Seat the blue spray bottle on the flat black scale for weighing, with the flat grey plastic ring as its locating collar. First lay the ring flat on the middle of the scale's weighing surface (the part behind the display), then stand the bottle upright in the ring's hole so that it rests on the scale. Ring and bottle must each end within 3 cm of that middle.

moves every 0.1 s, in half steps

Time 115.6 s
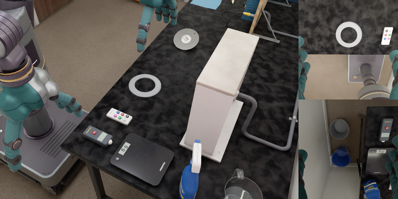C548 R424667363500600499547500588202t500381732i537616735m500616735r463616735e332519387 L508659489500600500453500412202t500620732i537383734m500383734r463383734e425514537

R498496502 L498496502
Li500497499r500497499
Li500483493r500483493
L498498502i500472487r500472487
Li500462478r500462478
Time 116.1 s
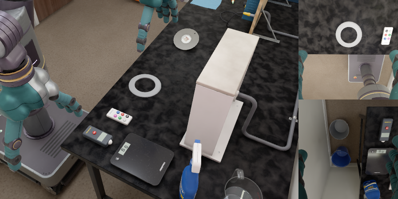C548 R424667363500600499547500588202t500381732i537616735m500616735r463616735e332519387 L508659489499600500453500412202t500620732i537362726m500383734r463362726e425514537

Li500473482r500473482
Li500481486r500481486
Li500490492r500490492
hold
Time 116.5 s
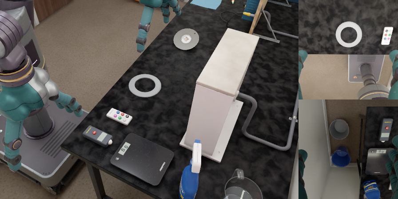C548 R424667363500600499547500588202t500381732i537616735m500616735r463616735e332519387 L508659489499600500453500412202t500620732i537336707m500383734r463336707e425514537

hold
Ri500504499r500504499
Ri500517493r500517493 Lr500498498
Ri500528487r500528487 Li500498498r500498498
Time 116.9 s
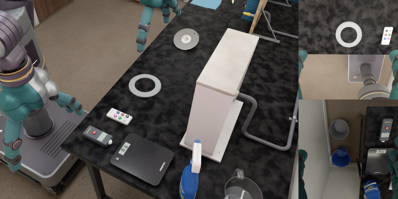C548 R424667363500600500547500588202t500381732i537626731m500616735r463626731e332519387 L508659489499600500453500412202t500619732i537338708m500383734r463338708e425514537

Ri500537478r500537478
Ri500527482r500527482 Lr500497497
Ri500520485r500520485 Li500497497
Ri500511491r500511491
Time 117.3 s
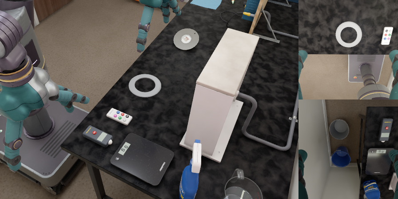C548 R424667363500600500547500588202t500380732i537661710m500616735r463661709e332519387 L508659489499600500453500412202t500619732i537338709m500383734r463338709e425514537

hold
Rt500501500 Li500497497m500501500r500497497
R500498502498498500500t500506500m500494500 L500498502t500494500m500506500
R502498500498494500500t500512500m500489500 L500502504t500488500i500497497m500512500
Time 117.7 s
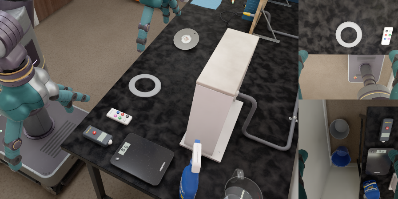C548 R424667363500600499546501589200t500384732i537664707m500613735r463664707e332519388 L509659489499600500453500412200t500616732i537339710m500387735r463339710e425514537

R502496498496486500500t500511500m500489500 L497512506t500489500m500512500r500497497
R503496494494478497500t500510499m500489499 L497520508t500490500m500511500
R505496492492470497500t500507499m500489499 L497526510500500498500t500493500m500511500
R505496490490466497500t500506500m500489500 L497530512t500494500m500511500
